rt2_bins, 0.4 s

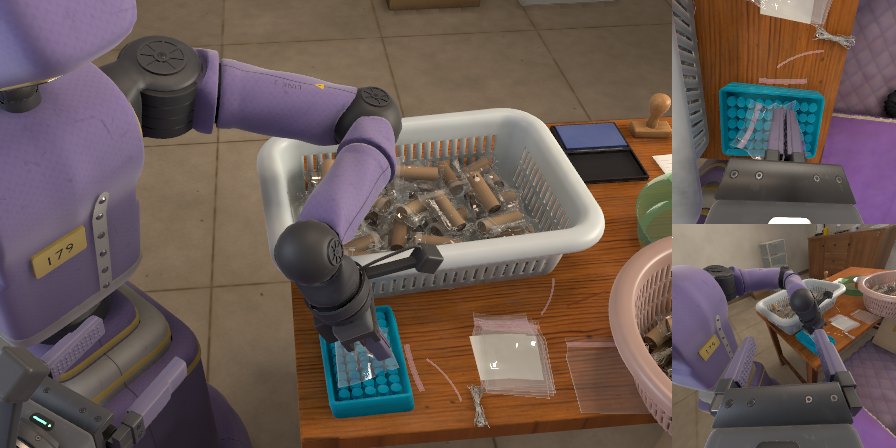R 353 -93 267, -21 98 -7, 98 21 -5, 68. L 406 166 52, 30 30 -90, 71 -70 0, 2. Camera 676 -239 707, -46 56 -69, 77 64 0

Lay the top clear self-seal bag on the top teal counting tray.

0 128 128 128 128 128 128 0 128 128 123 128 128 128 249
